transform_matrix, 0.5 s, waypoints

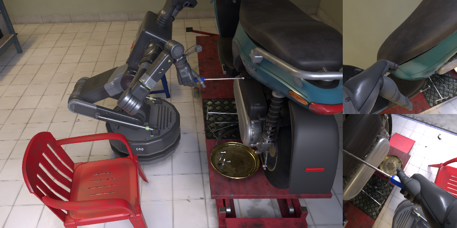R 348 -371 786, 35 64 -68, 13 -75 -64, 0, tips 63 97 78, 25 41 73, 6 38 72, -11 35 64, -24 37 53. L 504 -17 1048, 0 0 -100, -100 0 0, 96, tips 15 12 123, 21 -106 124, 4 -106 125, -13 -107 122, -28 -104 102. Camera 291 -1604 1585, -4 77 -63, 100 2 -4
right matrix: 0.929 0.132 0.345 0.348 -0.133 -0.753 0.644 -0.371 0.345 -0.645 -0.682 0.786; gripper: 0.000; thumb: 0.063 0.097 0.078; index: 0.025 0.041 0.073; middle: 0.006 0.038 0.072; ring: -0.011 0.035 0.064; little: -0.024 0.037 0.053
left matrix: 0.001 -1.000 -0.003 0.504 -1.000 -0.001 0.002 -0.017 -0.002 0.003 -1.000 1.048; gripper: 0.096; thumb: 0.015 0.012 0.123; index: 0.021 -0.106 0.124; middle: 0.004 -0.106 0.125; ring: -0.013 -0.107 0.122; little: -0.028 -0.104 0.102

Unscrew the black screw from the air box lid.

right matrix: 0.928 0.133 0.347 0.349 -0.080 -0.839 0.538 -0.376 0.363 -0.527 -0.768 0.780; thumb: 0.064 0.096 0.079; index: 0.025 0.042 0.069; middle: 0.005 0.040 0.070; ring: -0.010 0.037 0.061; little: -0.024 0.038 0.052
left matrix: 0.000 -1.000 -0.002 0.504 -1.000 0.000 0.001 -0.018 -0.001 0.002 -1.000 1.048
